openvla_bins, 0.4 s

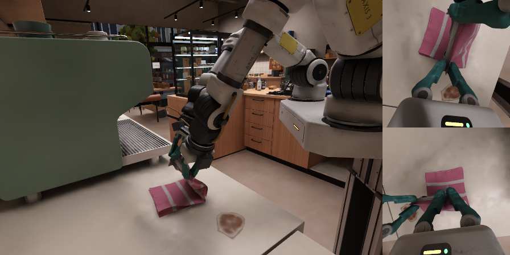R -51 81 601, -42 91 -5, -49 -17 86, 2. L -4 119 530, -25 80 55, 87 -6 49, 3. Camera 364, -5 -96 -28

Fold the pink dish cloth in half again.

105 167 131 137 138 129 0 107 158 129 135 143 120 18
